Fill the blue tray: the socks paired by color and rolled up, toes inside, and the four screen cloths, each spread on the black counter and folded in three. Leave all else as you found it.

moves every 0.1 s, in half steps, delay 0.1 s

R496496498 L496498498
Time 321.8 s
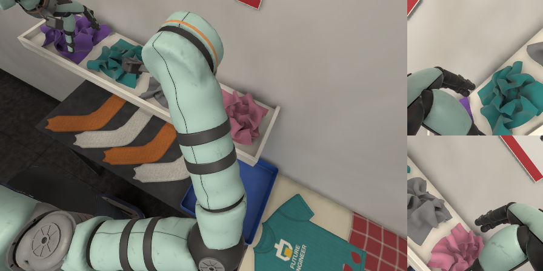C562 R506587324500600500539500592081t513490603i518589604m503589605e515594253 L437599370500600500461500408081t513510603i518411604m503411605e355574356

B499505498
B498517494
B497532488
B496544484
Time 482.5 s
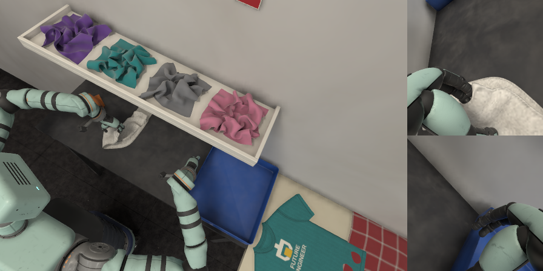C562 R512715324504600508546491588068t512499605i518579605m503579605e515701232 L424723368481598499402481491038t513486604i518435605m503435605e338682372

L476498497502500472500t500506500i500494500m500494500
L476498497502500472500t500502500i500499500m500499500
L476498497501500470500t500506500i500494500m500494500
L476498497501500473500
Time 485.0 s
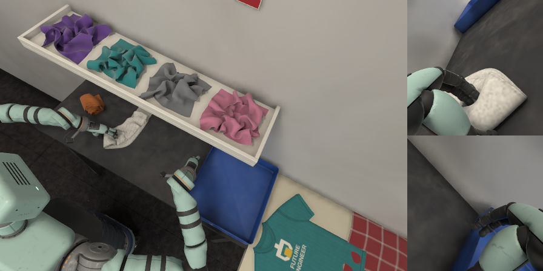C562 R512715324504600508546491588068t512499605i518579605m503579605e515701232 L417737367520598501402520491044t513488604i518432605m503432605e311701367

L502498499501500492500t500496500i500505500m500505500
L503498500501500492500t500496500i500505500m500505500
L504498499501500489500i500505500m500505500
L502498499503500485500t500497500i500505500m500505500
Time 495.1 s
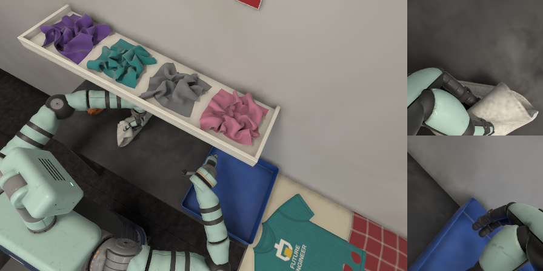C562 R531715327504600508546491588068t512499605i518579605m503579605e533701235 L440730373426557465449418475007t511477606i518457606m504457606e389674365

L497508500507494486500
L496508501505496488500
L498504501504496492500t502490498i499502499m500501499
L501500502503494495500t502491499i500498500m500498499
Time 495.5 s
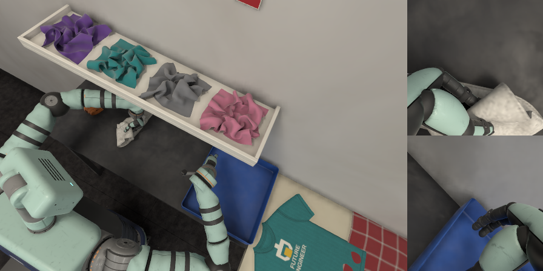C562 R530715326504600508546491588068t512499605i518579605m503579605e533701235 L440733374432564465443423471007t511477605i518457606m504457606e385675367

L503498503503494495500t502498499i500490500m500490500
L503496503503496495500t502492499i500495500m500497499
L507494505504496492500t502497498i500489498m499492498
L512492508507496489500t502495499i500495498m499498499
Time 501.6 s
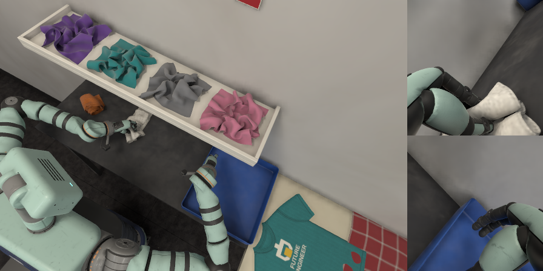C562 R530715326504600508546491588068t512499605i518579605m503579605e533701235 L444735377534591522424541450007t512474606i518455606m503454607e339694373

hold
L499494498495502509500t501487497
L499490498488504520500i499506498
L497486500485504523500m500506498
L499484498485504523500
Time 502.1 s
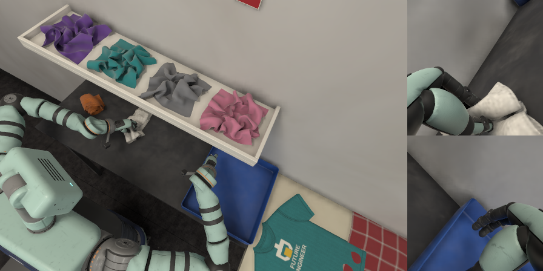C562 R530715327504600508546491588068t512499605i518579605m503579605e533701235 L444734377525595517419530449006t512474606i518455606m503454607e341690374

L499484498485506523500
L497484500485506523500
L497486500485504526500i500506498
L499488498485504531500
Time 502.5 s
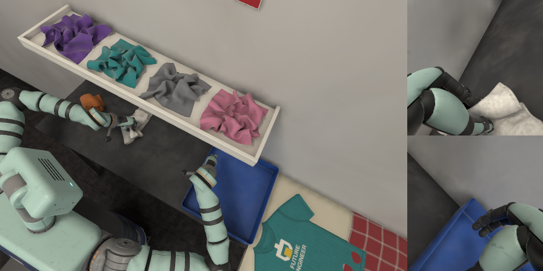C562 R530715327504600508546491588068t512499605i518579605m503579605e533701235 L443731376506600503413507450006t512474606i518456606m503455607e347680374

L497488497483504533500t501486497
L497488497483504530500e544472497
L497490497485504531500m501505497e549474496
L497490497485504531500i499506498m501506497
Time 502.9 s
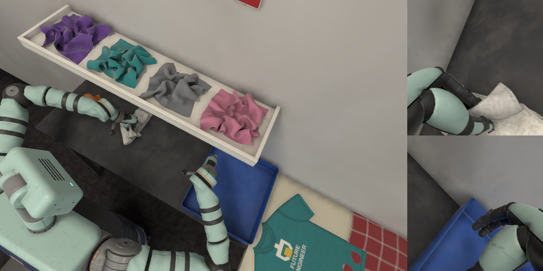C562 R530715327504600508546491588068t512499605i518579605m503579605e533701235 L442730376485599492413483454006t512474606i518456606m503455607e353674373

L497492497482504531500t501485496
L497492497483504530500
L497494497486504530500
L497496497488504529500
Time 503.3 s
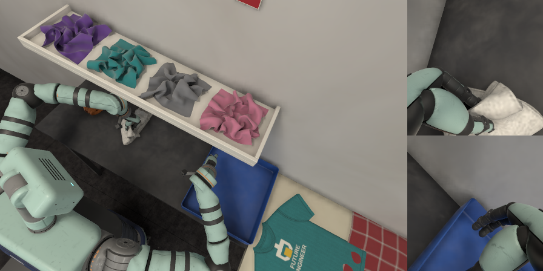C562 R530715327504600508546491588068t512499605i518579605m503579605e533701235 L441728375462590481419457460006t512474606i518456606m503455606e364671372

L497498497488504529500
L496498498488504529500
L496498498489502527500
L497500497489502527500
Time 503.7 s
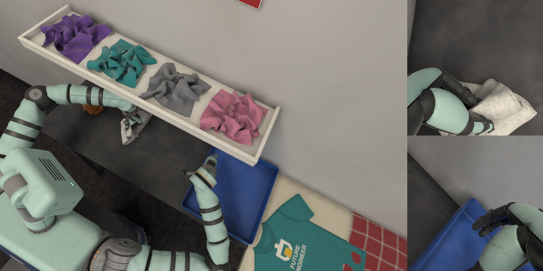C562 R531715327504600508546491588068t512499605i518579605m503579605e533701235 L441728374440576473431435468006t512474606i518456606m503455606e377670369

L497500497486504527500
L493498495488504526500
L475500492494506515500
L458502488500510506500
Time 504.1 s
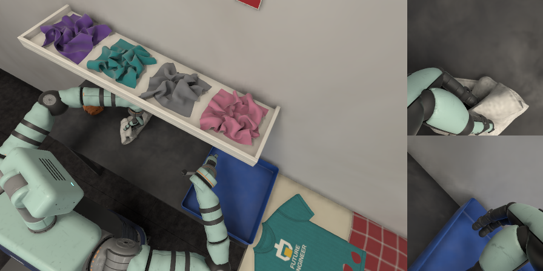C562 R531715327504600508546491588068t512499605i518579605m503579605e533701235 L439728374428562469443422476006t512474606i518456606m503456606e386671366

L450502487500510503500
L448500488498508501500
L450502487498508501500
L452502486500508503500
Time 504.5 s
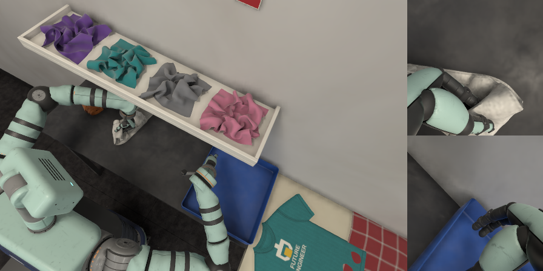C562 R530715326504600508546491588068t512499605i518579605m503579605e533701235 L429729371425561474442421480006t512474606i518456606m503456606e377669369

L453502487500508503500
L451504489498508501500
L450504490498508501500
L450502490498508501500
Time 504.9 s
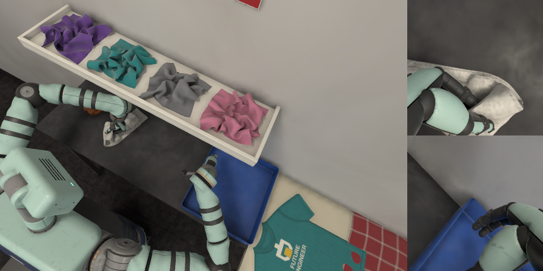C562 R531715326504600508546491588068t512499605i518579605m503579605e533701235 L418730369423560479442420484006t512474606i518456606m503456606e368668371

L453502490498508501500
L455504490500506503500
L471502493
hold
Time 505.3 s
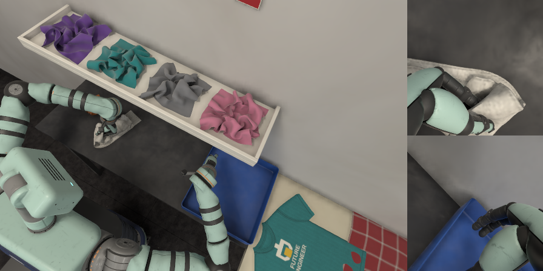C562 R530715326504600508546491588068t512499605i518579605m503579605e533701235 L408732367421559483442419487006t512474606i518456606m503456606e358668372

hold
hold
hold
hold
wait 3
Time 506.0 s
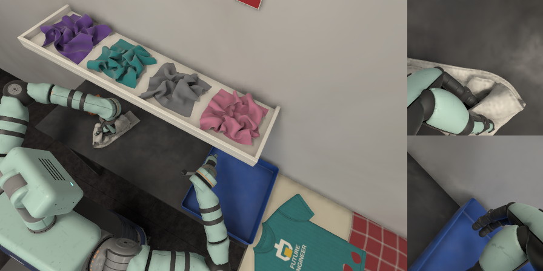C562 R530715327504600508546491588068t512499605i518579605m503579605e533701235 L408732367421559483443419487006t512474606i518456606m503456606e358668372

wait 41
L503488500498500504500
L508480501498498507500
L511478501498496507500
L510478502499494508500
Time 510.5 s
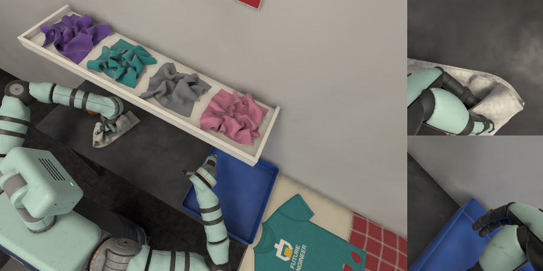C562 R530715327504600508546491588068t512499605i518579605m503579605e533701235 L410729367419556481446417487006t512474606i518456606m503456606e361667371

L512482505498492510500
L516484507496492508500
L516486507498492507500
L516488507499492508500
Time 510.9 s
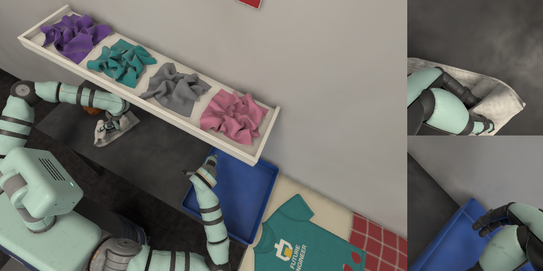C562 R530715327504600508546491588068t512499605i518579605m503579605e533701235 L414726369417550475452413486006t512474606i518456606m503456606e367665370

L515496508500490506500
L513504510498488501500
L513506510500486500500
L513506510502486499500
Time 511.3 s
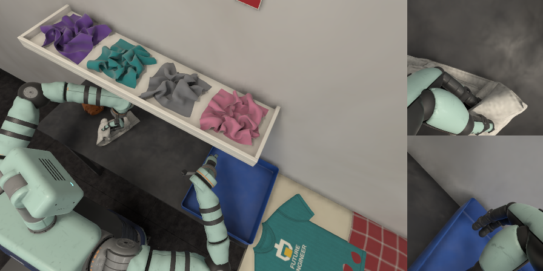C562 R531715326504600508546491588068t512499605i518579605m503579605e533701235 L417726371418547468456412483006t512474606i518456606m503456606e372665369

L507504505
L500500500
hold
L497496500500500500500
hold
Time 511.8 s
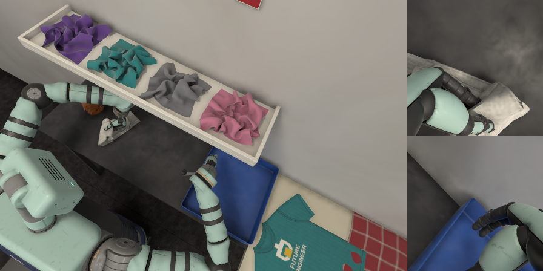C562 R530715326504600508546491588068t512499605i518579605m503579605e533701235 L419727371419547464457412481006t512474606i518456606m503456606e374666369

hold
L501502504502494499500
L505506509502488496500
L506508513502486496500
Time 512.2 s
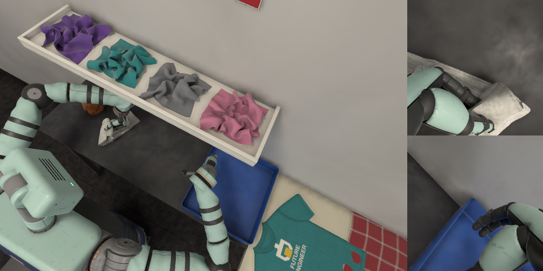C562 R530715326504600508546491588068t512499605i518579605m503579605e533701235 L420727372421548462457412479006t512474606i518456606m503456606e374667369

L506508513503486495500
L505510509504488492500
L502510509507490489500
L502510509508490488500
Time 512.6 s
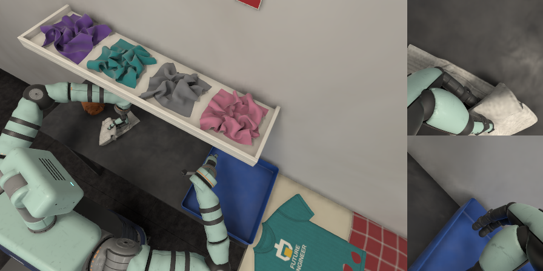C562 R531715327504600508546491588068t512499605i518579605m503579605e533701235 L422730375427552455455415473006t512474606i518456606m503456606e373669370

L501508507508490488500
L498504504505492493500
hold
hold
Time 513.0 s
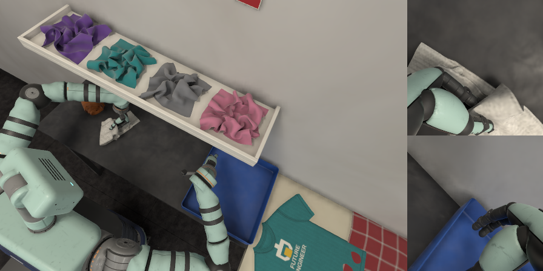C562 R530715327504600508546491588068t512499605i518579605m503579605e533701235 L423732376434559454452419466006t512474606i518456606m503456606e370669371

hold
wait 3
L499498498500500497500t501486496i500505498m500505498
L500498500502498496500t501488497i500503499m500503498
L501498502503498497500t501496498i500495500m500495499
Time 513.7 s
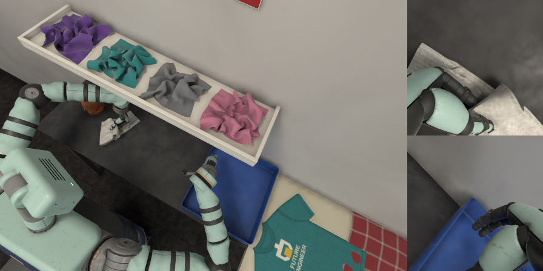C562 R531715327504600508546491588068t512499605i518579605m503579605e533701235 L423732376435560453451420466006t512474606i518457606m503455606e370669371

L503498503503498495500t501492498i500498500m501499499
L505494506505498493500t501497498i500490500m501494499
L509492511508500491500t501493498i500494499m501499499
L512490511508500488500t501499498i499487498m500494499
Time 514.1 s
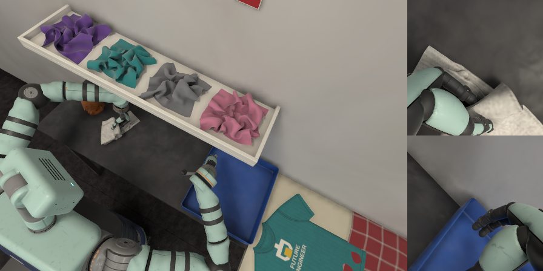C562 R530715327504600508546491588068t512499605i518579605m503579605e533701235 L425732378438564455449423462010t512473605i518452607m504450606e369669371

L511490509508500488500t501497498i499495496m500498499
L503482503513500481500t501504499i499491496m500493499
L492474496518502475500t501505499i500498500
L486468493521502472500t500512500i501495502m500491500
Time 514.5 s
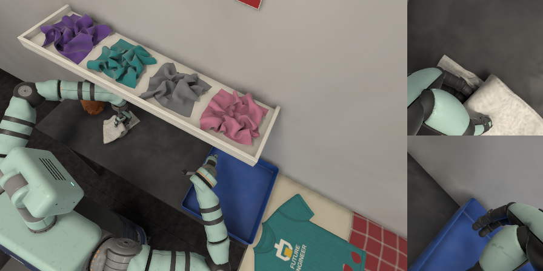C562 R531715327504600508546491588068t512499605i518579605m503579605e533701235 L427729380448577463438436455019t513474603i517441603m504444604e362667371

L485468492518502472500t500508501i501499503m500496501
L486468493518502472500t499511501i500494501m500492501
L486470493519502473500t500505501i500497500m500497500
L488470492519502473500t500508500i500492500m500493500
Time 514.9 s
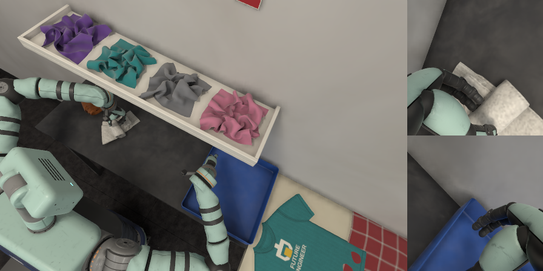C562 R530715326504600508546491588068t512499605i518579605m503579605e533701235 L425724379464590475427456449033t513484604i518438605m504437605e351665371

L488472492518502472500t500501500i500499500m500499500
L484482490517504473500t500506500i500494500m500494500
L480492488515504474500t500502500i500499500m500498500
L477494488515504474500t500507500i500493500m500493500
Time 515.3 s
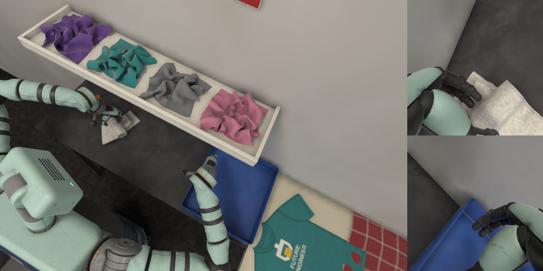C562 R530715327504600508546491588068t512499605i518579605m503579605e533701235 L422720377485598490418482446045t513489604i518432605m504432605e335665368

L477496488515504474500t500502500i500498500m500499500
L478496487515504474500t500507500i500493500m500494500
L478498487515506477500t500502500i500498500m500499500
L480498488515506477500t500507500i500493500m500493500
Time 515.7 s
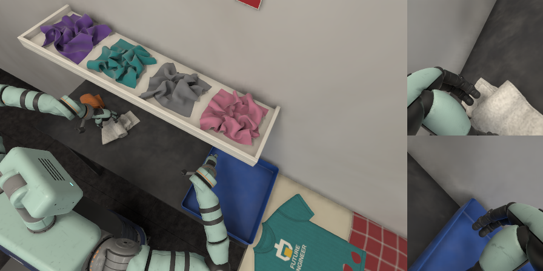C562 R530715327504600508546491588068t512499605i518579605m503579605e533701235 L419719375502600501415502447053t513494604i518427605m504428605e325667365

L483498489513504476500t500510500i500491500m500490500
L488496492508502485500
hold
L499498498
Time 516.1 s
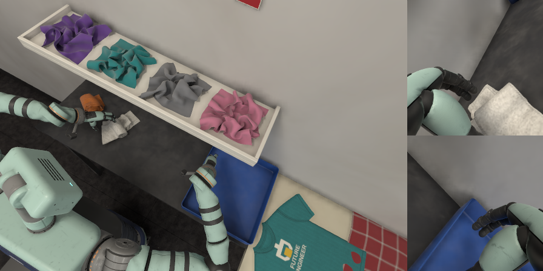C562 R530714327504600508546491588068t512499605i518579605m503579605e533701235 L416719374515598509415518451073t513504604i518418605m503418605e316670361

hold
hold
hold
L512510508500494497500t500498500i500501500m500501500
L528522521502488496500t500495501i500503500
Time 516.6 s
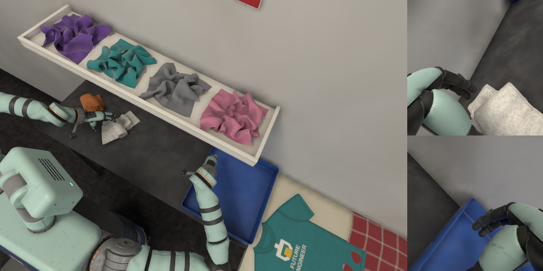C562 R530715327504600508546491588068t512499605i518579605m503579605e533701235 L416719374515598509415517450074t513504604i518418605m503417605e316670361

L535526526503486495500t500495500i500504500m500505500e544516528
L532526523503488495500i500502500m500501500
L517528511503492497500t500500499i500501500m500502500
L504534502t500496500i500504500m500505500
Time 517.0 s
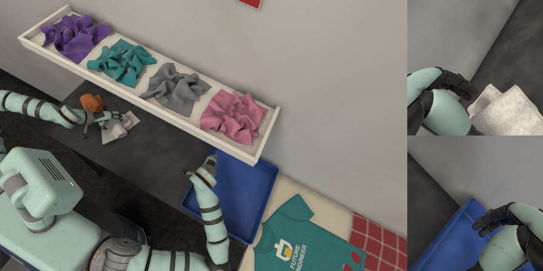C562 R531715327504600508546491588068t512499605i518579605m503579605e533701235 L424726379517598512421521443066t513499605i518421605m503420605e325674367

L499536498t500495500m500505500
L497534500t500494500i500504500m500505500
L500522500t500495500i500504500m500505500
L504508502t500495500i500504500m500505500
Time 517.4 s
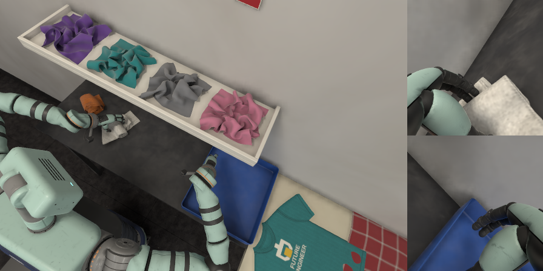C562 R530714327504600508546491588068t512499605i518579605m503579605e533701235 L424733380517598513421521442058t513496605i518425605m504425605e325678368

L504504502498500501500t500495500i500504500m500505500
L504504502i500504500m500505500
L503502503503500497500t500495500i500504500m500505500
L503502503505500493500t500495500i500505500m500505500
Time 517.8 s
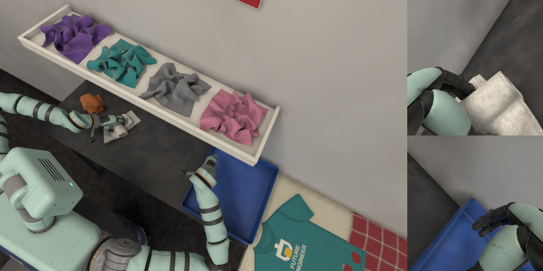C562 R530714326504600508546491588068t512499605i518579605m503579605e533701235 L425735380516598512421520442049t512492604i518430605m504430605e327679369

L501502502505500493500t500495500i500505500m500505500
L501502502505500493500t501493500i500505500m500505500
L503504503505500493500t501496500i500505500m500505500
L503504503506500492500t501494500i500505500m500505500
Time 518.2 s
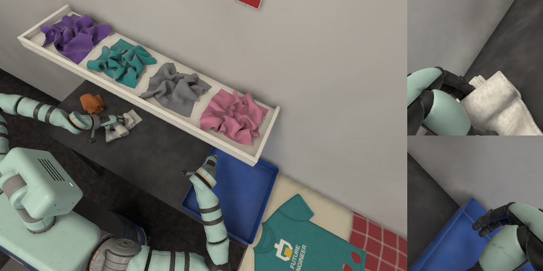C562 R530715326504600508546491588068t512499605i518579605m503579605e533701235 L426735381521597515422526443037t512486604i518436606m504437605e326681369

L501504502506500492500t500491500i500506500m500505500
L501504502505500493500t500497501i500506500m500505500
Lt500498501i500505500m500504500
Lt500498501
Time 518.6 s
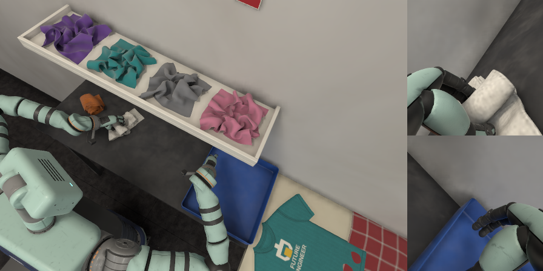C562 R530715326504600508546491588068t512499605i518579605m503579605e533701235 L427735381525595519423531444024t512479604i518442606m504443605e326683369

Lt501498499i500503499
Lt501497499i500504499m500502499
Lt500497499m500503499
hold
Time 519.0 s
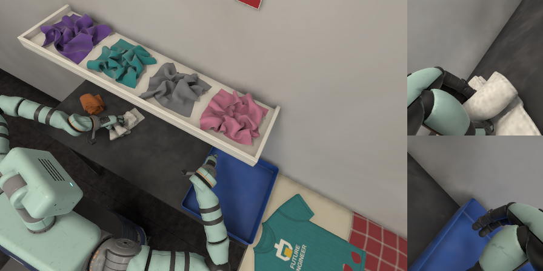C562 R530715327504600508546491588068t512499605i518579605m503579605e533701235 L427736381525595519423531444018t513476603i518446605m504445605e325683369

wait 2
L497498500i500501500
L497496500502500499500
L500496500
L500494500500500500500i500502500
L497488500492500509500
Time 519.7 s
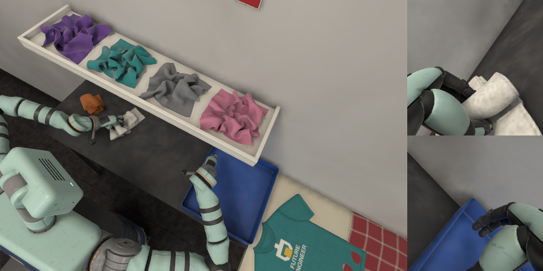C562 R530715327504600508546491588068t512499605i518579605m503579605e533701235 L427735381526595519424532444015t513474603i518447605m504447605e325683369

L497482500484500521500m500501500
L499478498481500527500t500499500
L499480498479500528500
L499484498479500528500m500501500
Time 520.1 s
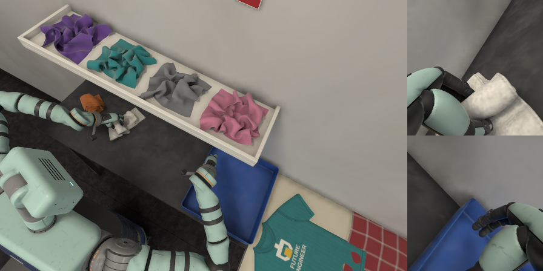C562 R530715327504600508546491588068t512499605i518579605m503579605e533701235 L426733381513599510420516442014t513474603i518449605m504447605e329677369

L499486498482502528500e544468505
L497488497482502528500t500499500i500501500
L497488497479502528500
L497490497479502528500
